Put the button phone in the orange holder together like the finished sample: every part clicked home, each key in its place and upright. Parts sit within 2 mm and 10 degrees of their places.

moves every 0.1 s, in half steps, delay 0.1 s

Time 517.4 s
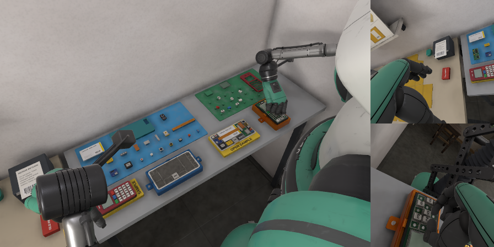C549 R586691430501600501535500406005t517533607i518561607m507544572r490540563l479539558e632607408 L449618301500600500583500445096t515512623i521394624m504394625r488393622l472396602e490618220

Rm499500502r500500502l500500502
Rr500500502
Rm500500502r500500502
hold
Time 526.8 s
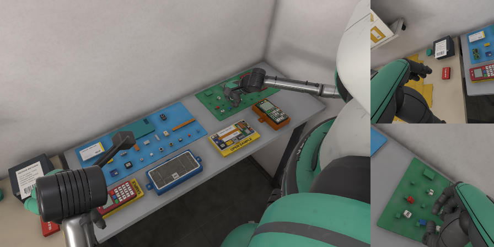C549 R545696444500600500461500592004t517533606i518561608m506544574r490540565l478539559e632633385 L449618301500600500583500445096t515512623i521394624m504394625r488393622l472396602e490618220

R479518484501528498500
R488518492500514500500
R497510497500506500500l501500500
hold
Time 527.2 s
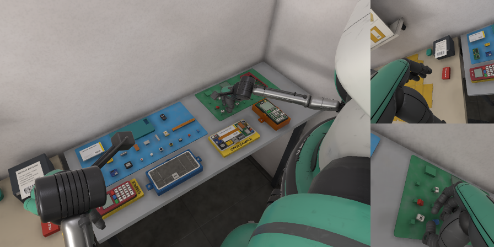C549 R541699441500600500478500598004t517533607i518561608m506543574r490540566l478539560e623640380 L449618301501600500583500445096t515512623i521394624m504394625r488393622l472396602e490618220

hold
Ri500499500
R496504499
R487514497500502500500
R484520497500504500500
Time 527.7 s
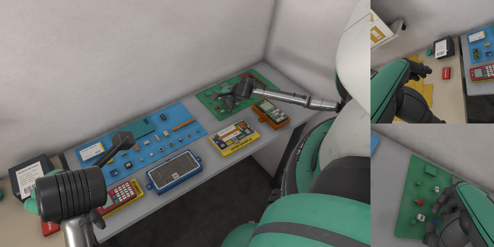C549 R541700441500600500478500598004t517533607i518561608m506543574r490540566l479539560e623640380 L449618301501600500583500445096t515512623i521394624m504394625r488393622l472396602e490618220

R491518498
R498512499t500505499i500495500
R501506498
Rt500504500
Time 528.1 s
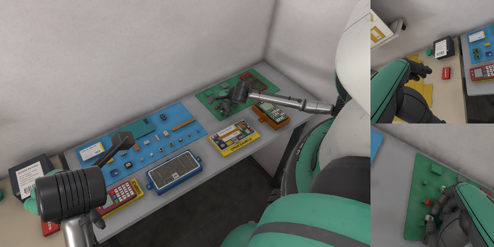C549 R539703441501600500480500598003t517534607i518560608m506543574r490540566l479539560e620642379 L449618301501600500583500445096t515512623i521394624m504394625r488393622l472396602e490618220

Rt500499500i500498500
Rt500499499i500498499m500500499r500500499l500500499
Rt501502497i501496497m500500497r500500497l500500497
Rt501504497i501495497l501500497
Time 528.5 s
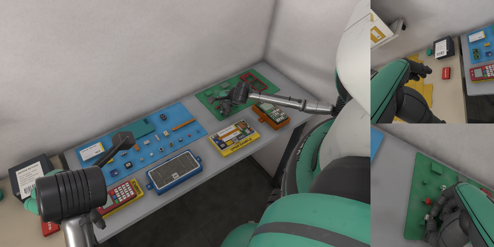C549 R539704441501600500480500598000t517536606i518556608m506543574r490540566l479539560e620642379 L449618301501600500583500445096t515512623i521394624m504394625r488393622l472396602e490618220

Rt501505498m500500497r500500497
Rm500500497r500500497l501501497
Rm500500497
R500494500m500500497r500500497
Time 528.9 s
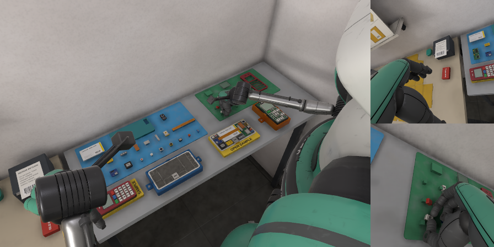C549 R539704441501600500480500598000t518535606i519556607m506544570r490540562l479540556e620642379 L449618301501600500583500445096t515512623i521394624m504394625r488393622l472396602e490618220

R500484500m500500497r500500497l500500498
R508474499500498500500
R524464494500496500500t500505498i501495498m500500497r500501497l500500498
R549462487500492500500e563474505
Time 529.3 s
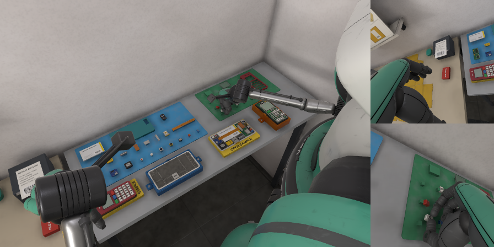C549 R539700440500600500479500598000t518535606i519556607m506544567r490540559l479540553e621641379 L449618301501600500583500445096t515512623i521394624m504394625r488393622l472396602e490618220

R577466480498488499500
R598474474498486499500m500501498r500501499l500501499
R609482470499482502500
R613488469499482502500
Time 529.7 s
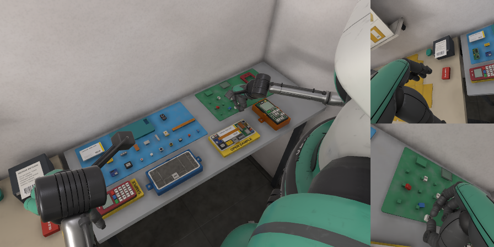C549 R554693437501600500472500596000t518535606i519556608m506544564r490541557l479540552e639633378 L449618301501600500583500445096t515512623i521394624m504394625r488393622l472396602e490618221

R614494470500482500500m500501499r499501499l500501499
R607500472501482498500
R595504474498484499500
R577508480498488499500e540452455
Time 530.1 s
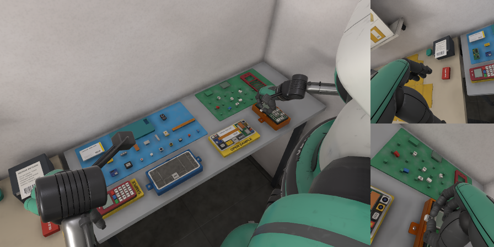C549 R578691430500600500458500591000t518535606i519556608m506545563r490542556l478542551e659617368 L449618301501600500583500445096t515512623i521394624m504394625r488393622l472396602e490618220

R557512486500492500500e520480453
R536512492e510494464
R517508496e502502483
hold
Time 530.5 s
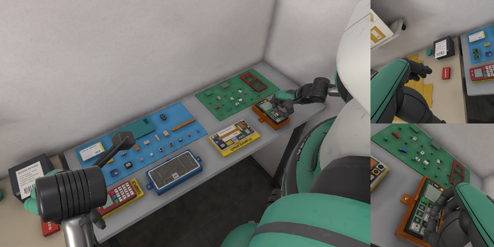C549 R591694426500600500452500588000t518535606i519556608m506545563r490542556l478542551e665610358 L449618301501600500583500445096t515512623i521394624m504394625r488393622l472396602e490618220

hold
hold
R501504498500502500500
R501510498501504498500e492520482
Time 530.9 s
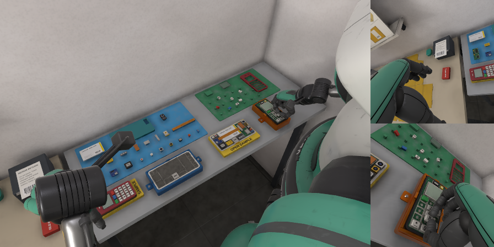C549 R592694427500600500453500588000t518535606i519556608m506545563r490542556l478542551e665610358 L449618301501600500583500445096t515512623i521394624m504394625r488393622l472396602e490618220

R501510498e489526477
R501506498t500504498i500497498r500501500e492518482
Rt500501499i500499499e497508492
Rt500499500i500501500r500499500
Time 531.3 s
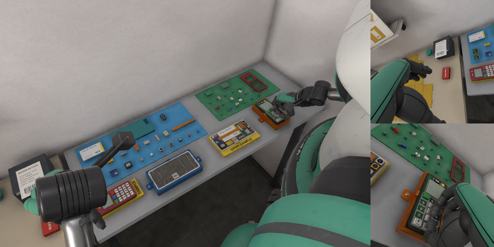C549 R592696426501600500454500589000t517535606i519556608m506545563r490543556l478542551e663615354 L449618301501600500583500445096t515512623i521394624m504394625r488393622l472396602e490618220

Rt500498500r500499500
Ri500502500
R500496500t500499500
R498492499t500503500i500497500m500498512r500498510l501497509
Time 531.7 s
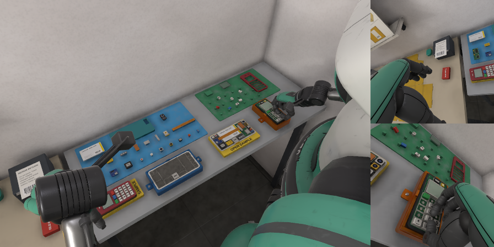C549 R592696426501600500454500589003t517534606i519557608m506545563r490542556l478542551e663615354 L449618301501600500583500445096t515512623i521394624m504394625r488393622l472396602e490618220

Rt500505500i500495500
R498498499r500499508
R498506499t500503500i500496500
R498512499500502500500t500502500i500497500
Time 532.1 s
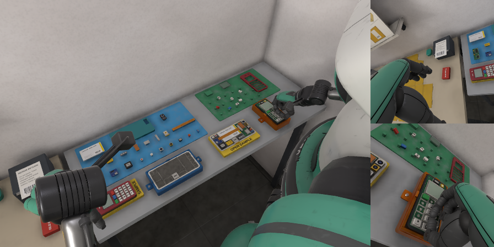C549 R592695426501600500454500589000t517538606i519553608m507543574r490540566l479539559e664614354 L449618301501600500583500445096t515512623i521394624m504394625r488393622l472396602e490618220

R500516500499510502500t500503500
R501522498498516499500t500503500
R504528498498512499500t500503501
R505532497
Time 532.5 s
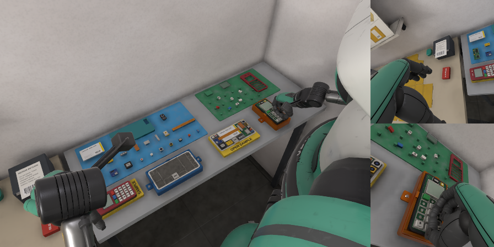C549 R591696426500600501461499592000t517540605i519551606m507543574r490540566l479539560e661619351 L449618300501600500583500445096t515512623i521394624m504394625r488393622l472396602e490618220

hold
R507532498
hold
Rt501501502
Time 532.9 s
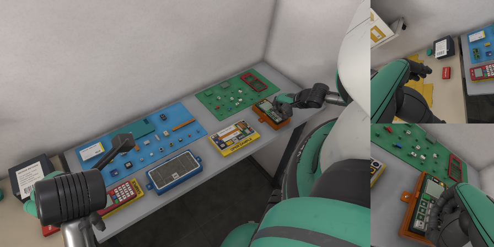C549 R591696426499600501461499592000t517540604i520551605m507543574r490540566l479539560e661619351 L449618300501600500583500445096t515512623i521394624m504394625r488393622l472396602e490618220

Rt501498501i500501501m500500499
R507534498t501501500i500499500m500500497r500501498l500501498
R507536498t501502500i500498500r500500497l501500497
R507538495i500498502m500500497l501500497
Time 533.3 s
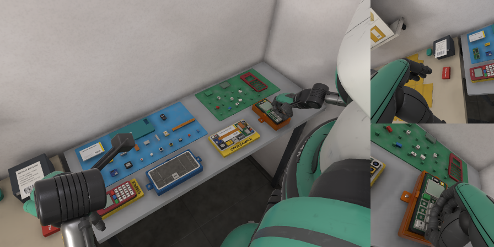C549 R591697426499600501461498592000t517539602i520551603m507543572r490540564l479539558e661619351 L449618300501600500583500445096t515512623i521394624m504394625r488393622l472396602e490618220

Rm500500497r500500497l501501497
Rm500500497r500500497l501500497
hold
Rm500500497r500500497l500500498
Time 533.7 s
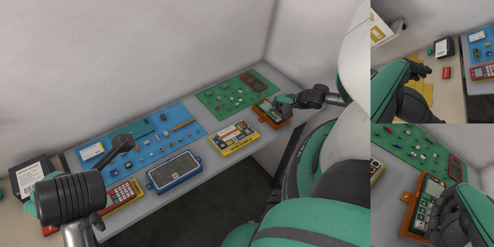C549 R591697426499600502461498592000t517539602i520551603m507544569r490540561l479540555e661619351 L449618300501600501583500445096t515512623i521394624m504394625r488393622l472396602e490618220

hold
R507526495i500499503l500500498
R507500495t501500503i499502504m500500502r500500502l500500501
R510478498t500494504i498508504r500499503l500499504
R513468503t500491504i498511503m499500506r500500506
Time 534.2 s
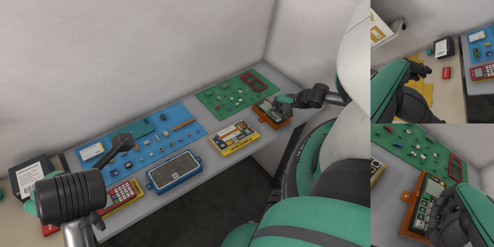C549 R591696426500600500461500592000t517540604i520552605m507544567r490540559l479539553e661618351 L449618300501600500583500445096t515512623i521394624m504394625r488393622l472396602e490618220

R512470505t500493501m500500502e507486495
R509484502m500500502l500500502e501496493
Rm500500502r500500502
R500500500r500500501l500500502
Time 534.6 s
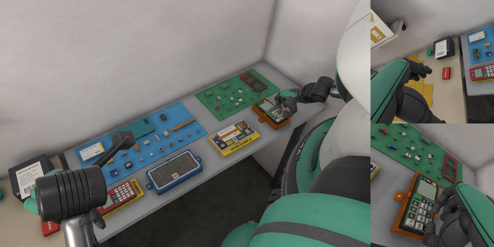C549 R594691426500600500462500592006t517532606i518562608m507543571r490540565l479539557e663616350 L449618301500600500583500445096t515512623i521394624m504394625r488393622l472396602e490618220

Rm500500502
R497506500
R489518498m500500501
R484522497
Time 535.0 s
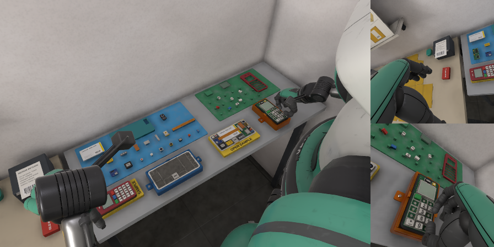C549 R594691426501600500462501592006t517532606i518563608m506543573r490540566l478539559e663616350 L449618301501600500583500445096t515512623i521394624m504394625r488393622l472396602e490618220

R491514498
R497504500
hold
Rt500504500i501495499
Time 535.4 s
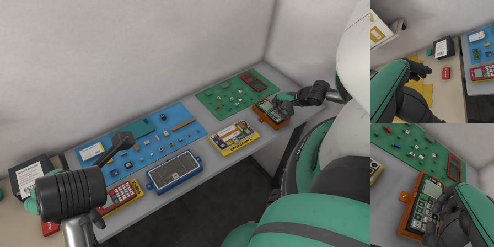C549 R591694426501600500462500592006t517532606i518563608m506543574r490540566l478539559e661619350 L449618301501600500583500445096t515512623i521394624m504394625r488393622l472396602e490618220

Ri501494500
hold
Rt500502500i500495500
Ri500495500
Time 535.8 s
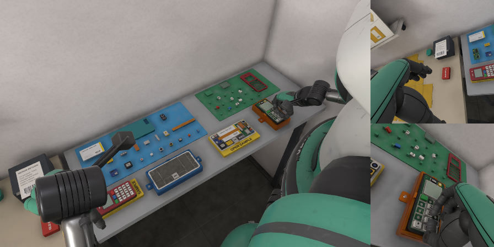C549 R591694426501600500462500592000t518536606i519557608m506543574r490540566l478539559e661619350 L449618301501600500583500445096t515512623i521394624m504394625r488393622l472396602e490618220

Rt500502500i500495499
Rt500502500i501496499
Rt500503500
R500502500t500504500i500498500
R500508500t500504500
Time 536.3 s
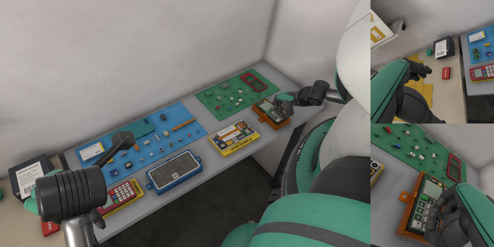C549 R591694426501600500462500592000t517538606i519552607m506543574r490540566l478539559e661619350 L449618301501600500583500445096t515512623i521394624m504394625r488393622l472396602e490618220

R500514500500504500500t500504500i500499500
R501520498500512500500t500501499i500498499
R503528497500514500500t501503498i501496498m500500497r500501498l501501498
R504534498498510499500t501504498i501495498r500500497
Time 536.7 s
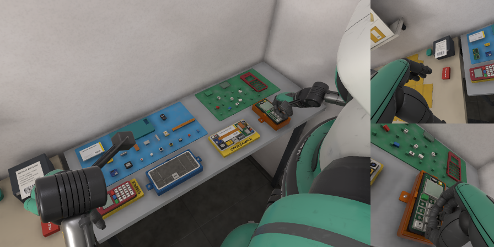C549 R591696426500600501466499594000t517541605i519551606m506543574r490540566l478539559e658622347 L449618300501600500583500445096t515512623i521394624m504394625r488393622l472396602e490618220

R505538497m500500497l501501497
Rm500500497r500500497
R507536495497500497500m500500497r500500497l500500498
Rm500500497r500500497l500500498
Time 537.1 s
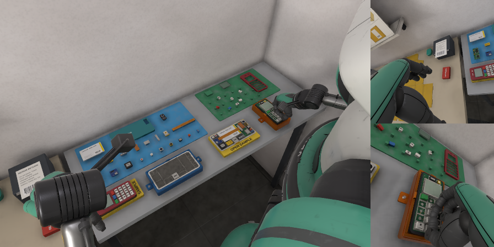C549 R591697426499600501469498595000t517540603i520551604m506543570r490540563l479540556e658623347 L449618300500600501583500445096t515512623i521394624m504394625r488393622l472396602e490618220

hold
Rm500500498r500500498l500500498
R505518497t501504501i500497501l500500499
R504492495t500501502i499501502m500500502r500500502l500500502
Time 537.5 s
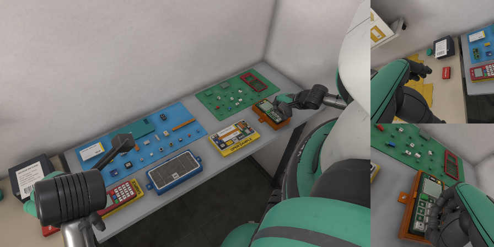C549 R591696426499600502469498595000t517540603i520551604m507543567r490540559l479540554e658623346 L449618300501600500583500445096t515512623i521394624m504394625r488393622l472396602e490618220

R510476498t500492503i498510503m500498504r499501505l500499504
R513466503t500491503i498511502m500500507
R511472502t501492501r500501503l500500502
R507486501r500500502l500500502
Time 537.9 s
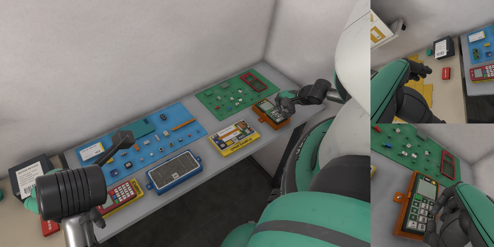C549 R594691426500600500469500595005t517532607i518561608m507543573r490541564l478539558e660620346 L449618301501600500583500445096t515512623i521394624m504394625r488393622l472396602e490618220

Rt500499499r500500502
hold
Rr500500501l501500501
hold
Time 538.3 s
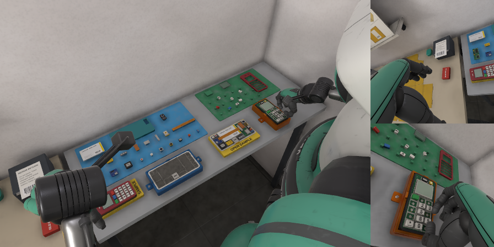C549 R594691426500600500469500595007t517531606i518562608m507543574r490541566l478539559e661619346 L449618301501600500583500445096t515512623i521394624m504394625r488393622l472396602e490618220

R498500499500498500500i500499499
R497498497501490498500t501503499i501497498m500500499r500500499l500500499
R497498497504480498500t500501500i500499500m499500500r500499500l500501500
R496502499504480498500t500502499i500498499r500500499l500500499e506492502
R497508497501486498500t500504499i500496499m500500497r500500497l500500498
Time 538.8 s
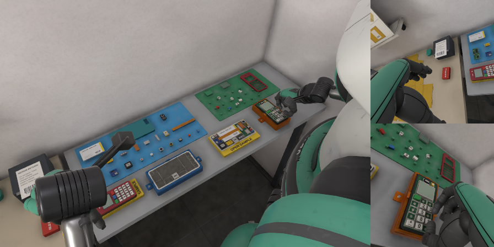C549 R593691426501600502460499592004t518533606i518561607m506543573r490540566l479539559e662617348 L449618301501600500583500445096t515512623i521394624m504394625r488393622l472396602e490618220

R498508499500492500500l501500497
R500504500t500499501i500501501m500500501r500500501l500500501
R500500500m500500502r500500502
Rl500500502
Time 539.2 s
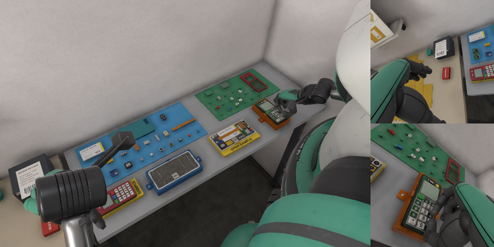C549 R593692426502600502455499589001t518535605i518559607m506543572r490540564l479539558e662617348 L449618301501600500583500445096t515512623i521394624m504394625r488393622l472396602e490618220

R500500500503500500500m500501502r500500501
R496502499508494497500
R493504496514488491500m500500501
R494508495515486489500
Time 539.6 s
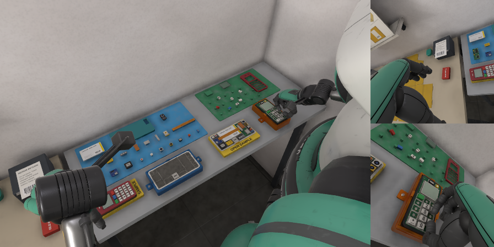C549 R593692426503600506453496588004t518533606i518561608m506544574r490540566l479539559e662618347 L449618301501600500583500445096t515512623i521394624m504394625r488393622l472396602e490618220

R494514495515488492500
R497516497510494495500
R500514500
hold
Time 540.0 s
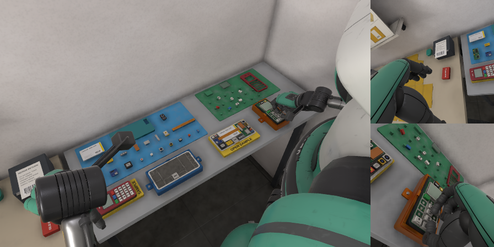C549 R592695425508599515446492584004t518533606i518561608m506543574r490540566l479539559e660620344 L449618301501600500583500445096t515512623i521394624m504394625r488393622l472396602e490618220

hold
R500500500
Rt500505500i500495500
hold
Ri500495500
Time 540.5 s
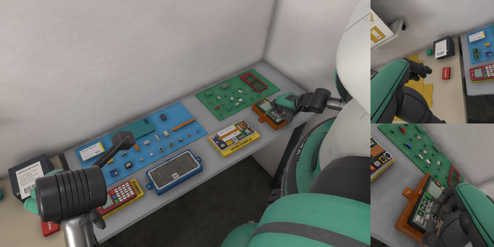C549 R592695425508599515446492584003t518534606i518560608m506543574r490540566l479539559e660620344 L449618301501600500583500445096t515512623i521394624m504394625r488393622l472396602e490618220

Ri501495500
Rt500497500i500499500
Rt500499499i500498498m500500499
Rt501500498i501497497m500500497r500500497l500500498
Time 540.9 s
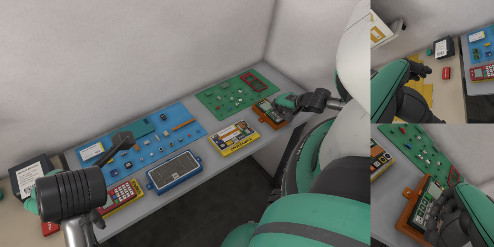C549 R592695426508599515446491584000t517537606i519556609m506543574r490540566l479539559e660620344 L449618301501600500583500445096t515512623i521394624m504394625r488393622l472396602e490618220

hold
Rt500503499i500496499m500500497r500500497l501500497
Ri500497499m500500497r500500497
Rt499502502i499499502m500500503r500500503l500500503
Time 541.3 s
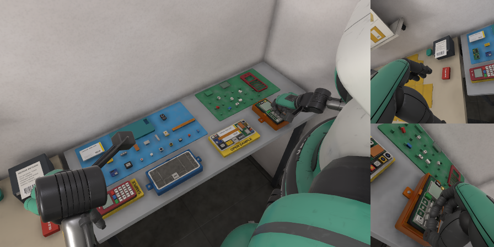C549 R592695425508599515446492584000t518537605i519553606m506543571r490540563l479539557e660620344 L449618301501600500583500445096t515512623i521394624m504394625r488393622l472396602e490618220

Rt500503502i500499502
R500496500t500497501i499507501r500501503l500500503
R500490500i499508500r500500501
R502482501i499506500
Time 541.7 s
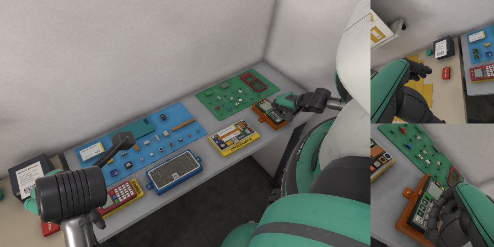C549 R592695425508599515446492584000t518538606i519555608m506543574r490540566l479539560e660620344 L449618301501600500583500445096t515512623i521394624m504394625r488393622l472396602e490618220

R507476504t500494500i499506500
R509476505
hold
hold
